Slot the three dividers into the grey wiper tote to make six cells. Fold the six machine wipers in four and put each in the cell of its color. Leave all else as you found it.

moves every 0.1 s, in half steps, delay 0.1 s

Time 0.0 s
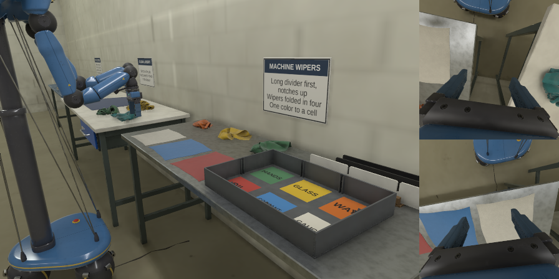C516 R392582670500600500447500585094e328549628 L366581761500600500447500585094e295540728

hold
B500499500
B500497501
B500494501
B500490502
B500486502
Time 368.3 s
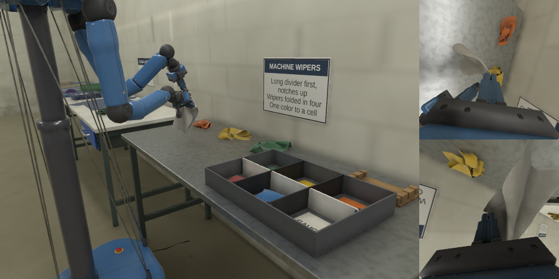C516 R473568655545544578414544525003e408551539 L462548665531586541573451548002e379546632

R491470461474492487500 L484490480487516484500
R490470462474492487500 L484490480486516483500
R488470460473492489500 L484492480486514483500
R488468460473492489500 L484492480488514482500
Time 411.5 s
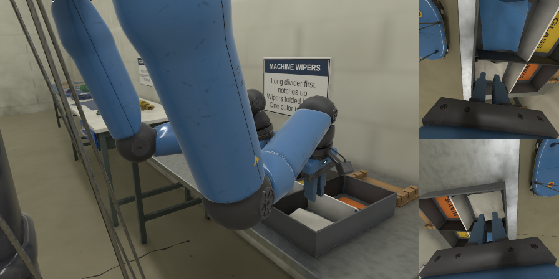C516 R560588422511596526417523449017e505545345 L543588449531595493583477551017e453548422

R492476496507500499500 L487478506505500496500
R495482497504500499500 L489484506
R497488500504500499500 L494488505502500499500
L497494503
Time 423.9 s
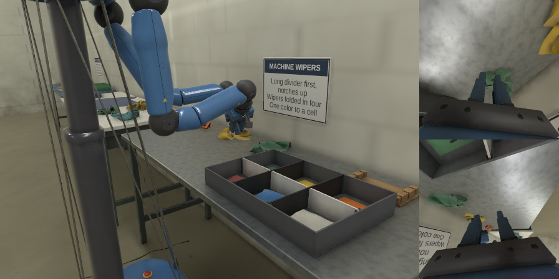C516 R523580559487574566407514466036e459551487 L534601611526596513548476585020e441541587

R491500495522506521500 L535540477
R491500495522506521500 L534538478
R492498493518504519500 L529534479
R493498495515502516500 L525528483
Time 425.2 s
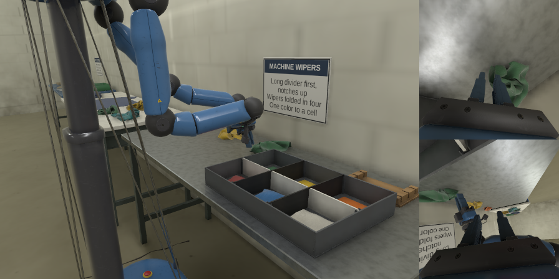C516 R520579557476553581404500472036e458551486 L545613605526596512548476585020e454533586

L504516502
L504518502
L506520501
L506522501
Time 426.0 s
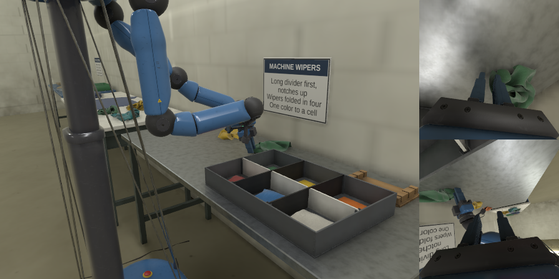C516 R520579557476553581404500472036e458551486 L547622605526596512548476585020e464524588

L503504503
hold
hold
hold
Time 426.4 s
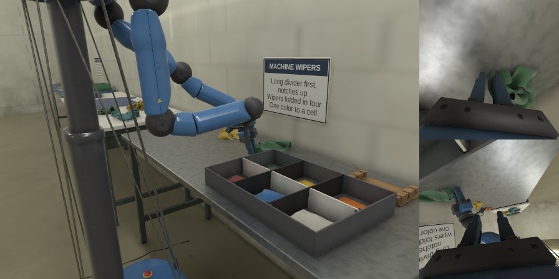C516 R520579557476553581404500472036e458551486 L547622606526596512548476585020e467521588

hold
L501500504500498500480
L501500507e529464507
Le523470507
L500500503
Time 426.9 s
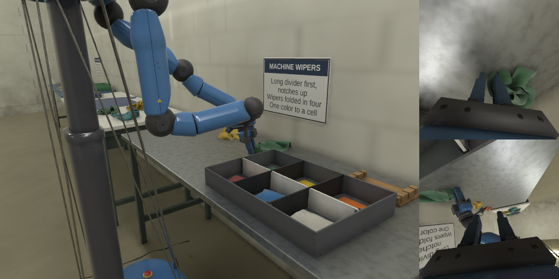C516 R520579557476553581404500472036e458550486 L547622607526596513547476585011e471516589

hold
hold
hold
hold
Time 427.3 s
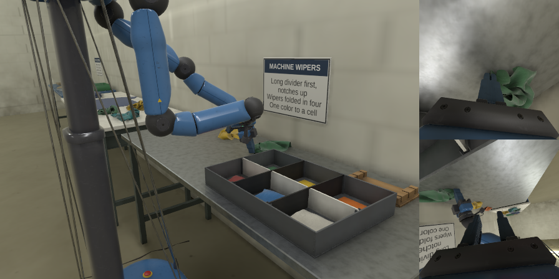C516 R520579557476553581404500472036e458551486 L547623607526596513547476585002e471516590

L501494502501500502500e472534494
L496482501e439570488
L489470499
L484458500
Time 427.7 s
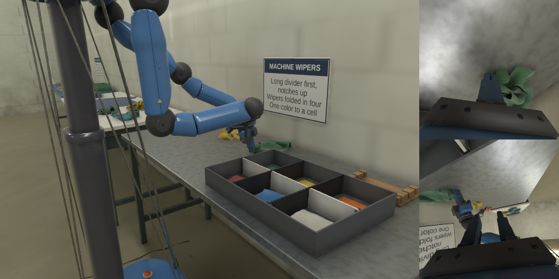C516 R520579557476553581404500472036e458551486 L547620607525596513547476585002e461527588

R497500500 L483448501
L480442501502502499500
R498502501 L477440503
R500502503503500500500 L475440507503502497500
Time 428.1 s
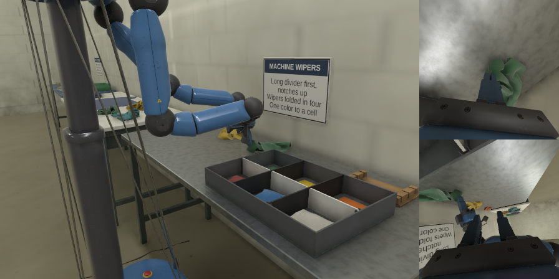C516 R520579557476553581404500472036e457551486 L543608607526596513548475584002e449536586

R498502504504500502500 L472442510505504493500
R498502504504500502500 L469444512507506492500
R498502507506500501500 L467444514507506492500
R498502507507500502500 L467444514507506492500
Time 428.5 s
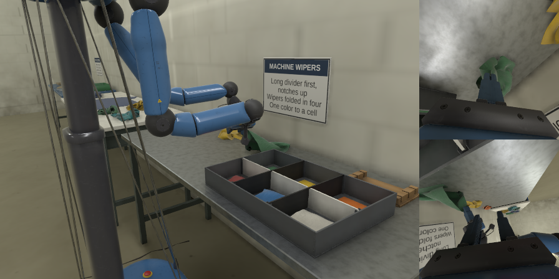C516 R520580558476551583404500472036e457551486 L536595610531594516549470582002e438542585

R497504505507500502500 L466446515508506491500
R499504506506500501500 L466446515508504491500
R498504507504500502500 L467446514508504491500
R498502507505500503500 L467446514508506491500
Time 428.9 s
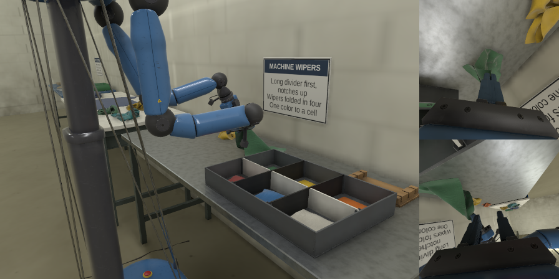C516 R520581559475546585404500472036e458551486 L529583613538590519550462578002e428546584

R497502505507500502500 L467446514508506491500
R497504505506500501500 L467444514508506491500
R496506508506500501500 L464444513508506494500
R496504511506500501500 L466444512509504492500
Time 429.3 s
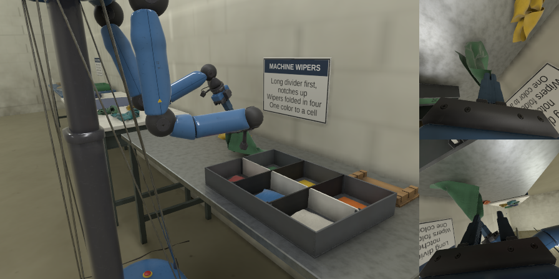C516 R519582561474542587404500472036e458551486 L521571616546586523551454573002e421548583

R494504512504500502500 L467444514512504493500
R493506513504500502500 L467444514512506493500
R493506513506500501500 L466444512512506493500
R493504513506500501500 L468444511513506494500
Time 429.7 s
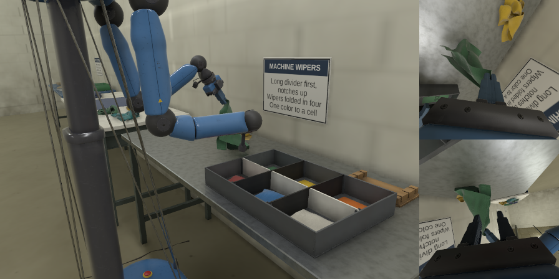C516 R518583564474538589404500472036e458551486 L514558619551581528551445567002e416549582

R493506513504500502500 L468444511513506494500
R493506516505500503500 L466444512513506494500
R493504516 L466444512513506494500
R493506513506500501500 L469442512512504493500
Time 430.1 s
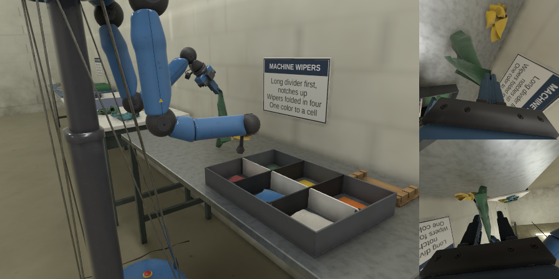C516 R516584567473534590404500471036e458551487 L506545621556576533551437558002e412550582

R494506512 L470450511511504494500
R496504511503500500500 L476460509509504495500
R496502508503500500500 L482470507507504497500
R498502507 L488478504506502498500
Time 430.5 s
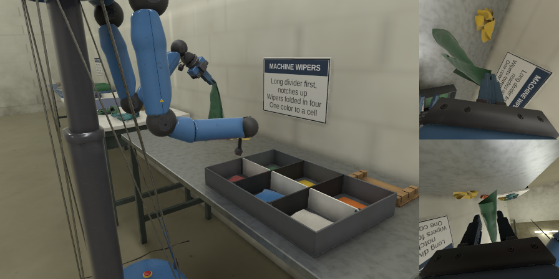C516 R515586570473532591404500471036e458551487 L500535623561570537550430552002e411550582

R498500504501500502500 L494488502
L498494501
hold
hold
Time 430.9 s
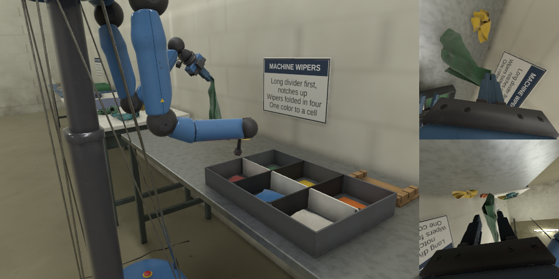C516 R515586571473531591404500471036e458551487 L499533624561569538550429550002e411550582

hold
hold
hold
hold
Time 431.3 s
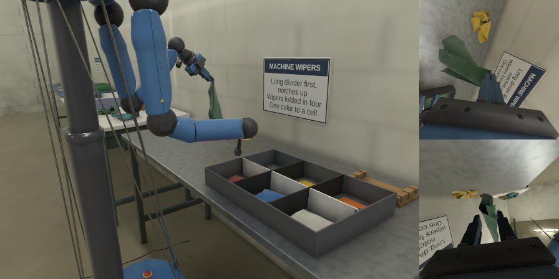C516 R515586571473531591404500471036e458551487 L499533624561569538550429550002e411550582

hold
hold
hold
hold
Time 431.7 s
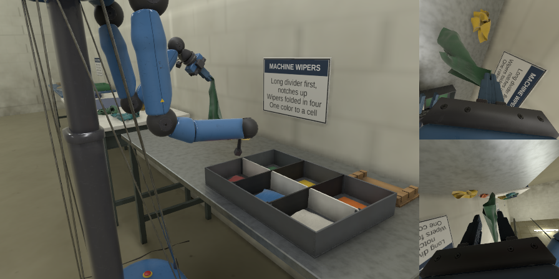C516 R515586571473531591404500471036e458551487 L499533624561569538550429550002e411550582

hold
hold
hold
hold
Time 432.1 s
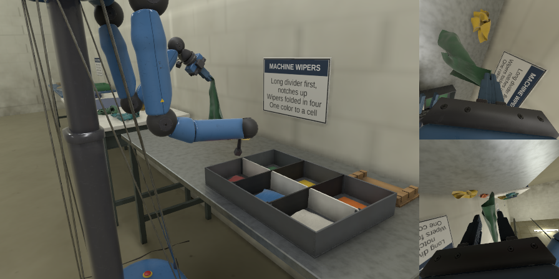C516 R515586571473531591404500471036e458551487 L499533624561569538550429550002e411550582

hold
hold
hold
hold
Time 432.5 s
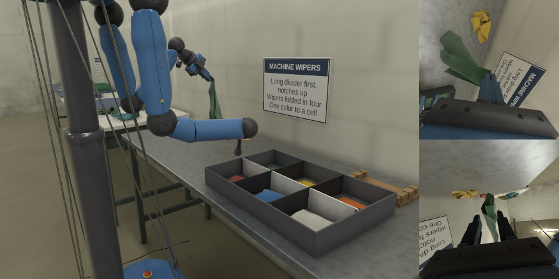C516 R515586571473531591404500471036e458551487 L499533624561569538550429550002e411550582

hold
hold
hold
hold
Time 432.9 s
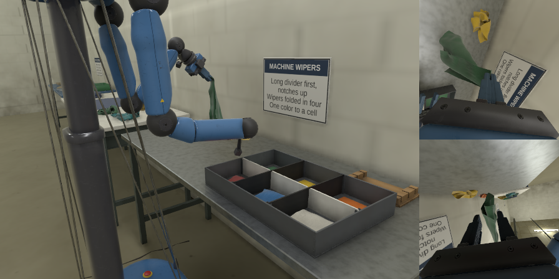C516 R515586571473531591404500471036e458551487 L499533624561569538550429550002e411550582

hold
hold
hold
hold
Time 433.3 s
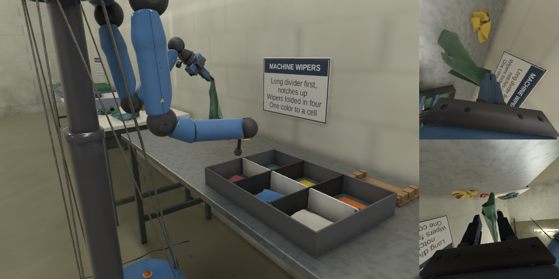C516 R515586571473531591404500471036e458551487 L499533624561569538550429550002e411550582

hold
hold
hold
hold
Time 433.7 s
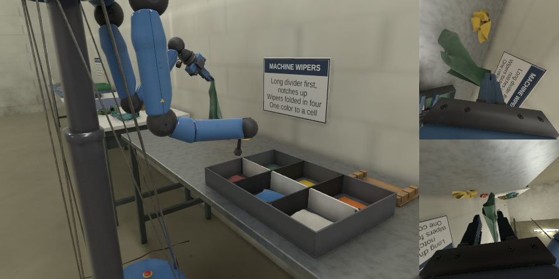C516 R515586571473531591404500471036e458551487 L499533624561569538550429550002e411550582

hold
hold
hold
hold
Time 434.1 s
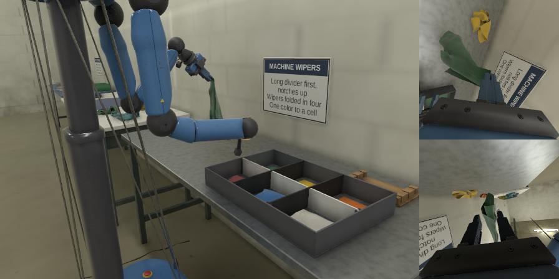C516 R515586571473531591404500471036e458551487 L499533624561569538550429550002e411550582

hold
R497496503497504500494
R495494507494510499500
R492490512494514499500
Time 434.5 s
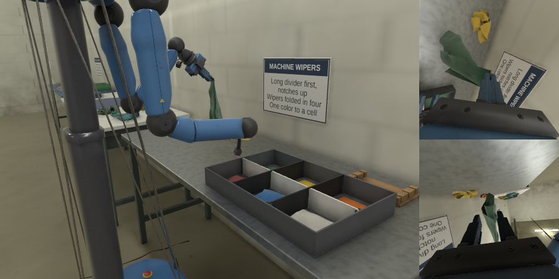C516 R514585571475532591404500474036e456551486 L499533624561569538550429550002e411550582

R489484514492518499500
R485482517487522500500
R484480521486526499500
R484476521486528499500
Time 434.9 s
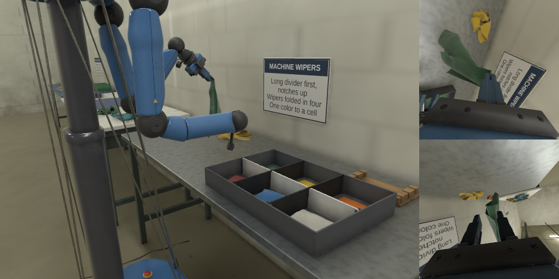C516 R512583574486539591401498486036e450550483 L499533624561569538550429550002e411550582

R484476521484528500500
R484478521484528500500
R482480522487528497500
R482480525491528492500
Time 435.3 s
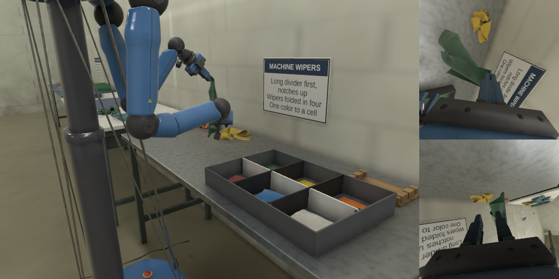C516 R508577580509551586401499510030e445549474 L499533624561569538550429550002e411550582

R484478528497526487500
R484478528500526484500
R483482529502526483500
R484482531503526482500
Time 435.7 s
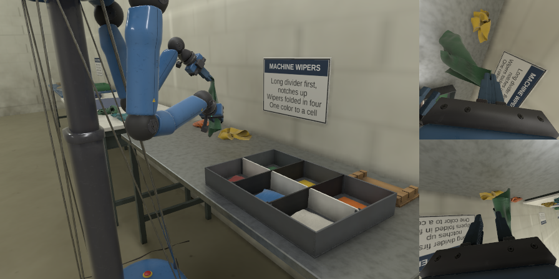C516 R504573586531551580405510530030e448549468 L499533624561569538550429550002e411550582

R485482533503526482500
R489486534502524483500
R493492536503520487500
R498496535502510493500
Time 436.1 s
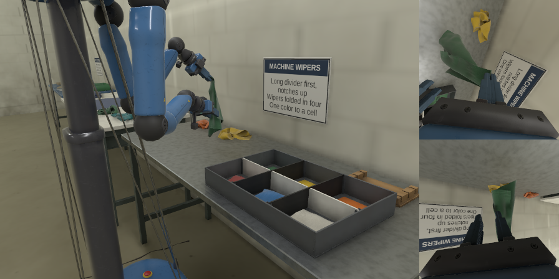C516 R501570593551544574414521547030e455550473 L499533624561569538550429550002e411550582

R500502531
R503504523
R503504516
R502502509
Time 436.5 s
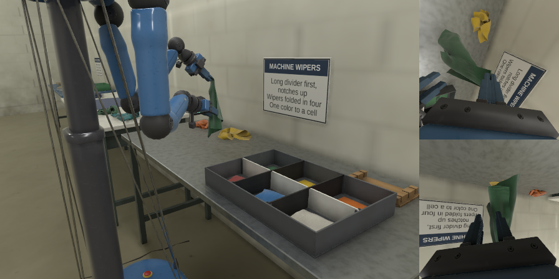C516 R501570600554542573416523549030e456550479 L499533624561569538550429550002e411550582

hold
hold
hold
hold
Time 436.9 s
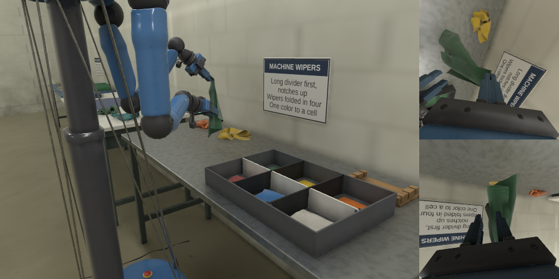C516 R501570601554542573416523549030e456550479 L499533624561569538550429550002e411550582

hold
hold
hold
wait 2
R502502506
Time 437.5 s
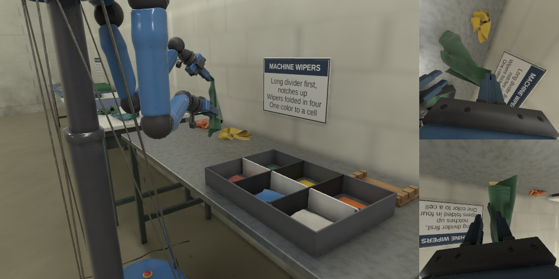C516 R501570601554542573416523549030e456550479 L499533624561569538550429550002e411550582

R506506511
R511510517
R516512523
R519514523498502501500
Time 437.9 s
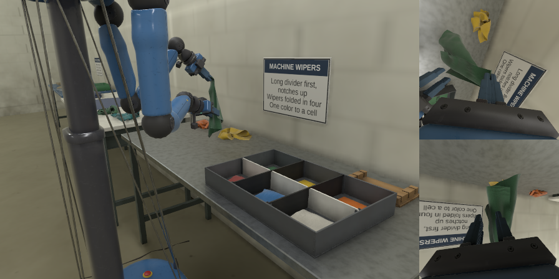C516 R504572604554542573416523549030e457551483 L499533624561569538550429550002e411550582

R518512522
R512510518
R507506512
R504504505
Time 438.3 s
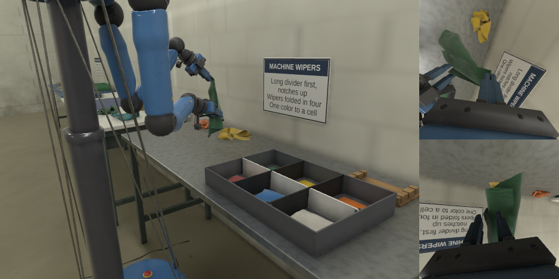C516 R506575608554543572416522550030e457551487 L499533624561569538550429550002e411550582

hold
hold
hold
hold
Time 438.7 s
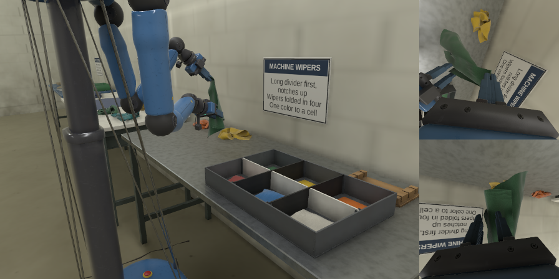C516 R507575608554543572416522550030e458551488 L499533624561569538550429550002e411550582

hold
hold
R500498500500500500470
hold
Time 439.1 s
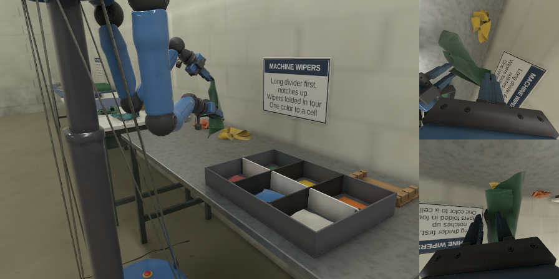C516 R507575608554543572416522550030e458551488 L499533624561569538550429550002e411550582

hold
hold
R500500500
hold
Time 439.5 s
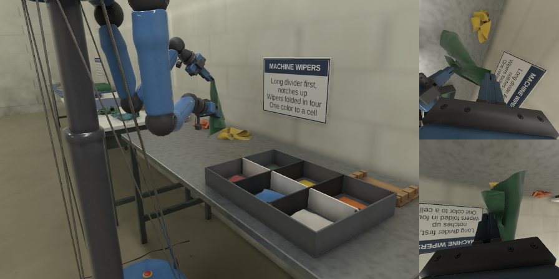C516 R507575609554543572416522550002e458551488 L499533624561569538550429550002e411550582

hold
hold
hold
hold
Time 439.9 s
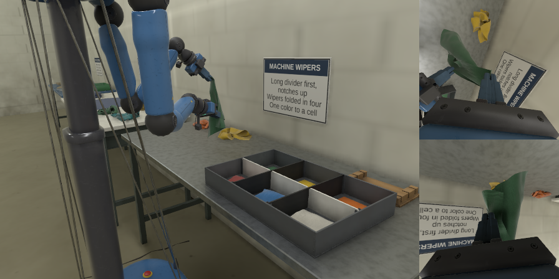C516 R507575609554543572416522550002e458551488 L499533624561569538550429550002e411550582

hold
hold
hold
R503498497497498497500 L500500503
R506496495493496495500 L499500506501500502500
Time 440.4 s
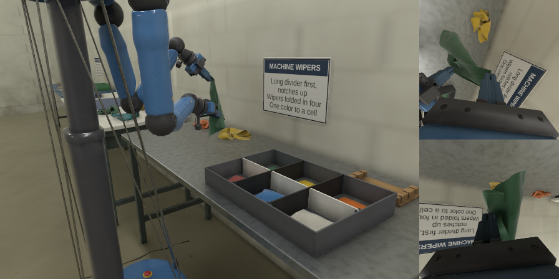C516 R507575608554543572416523549002e458551488 L499533624561569538550429550002e411550582

R509492492488494494500 L498502510504500502500
R512490490484492490500 L499502514504500502500
R518486488480490488500 L498504517504500502500
R521482485477490488500 L498506520505500503500
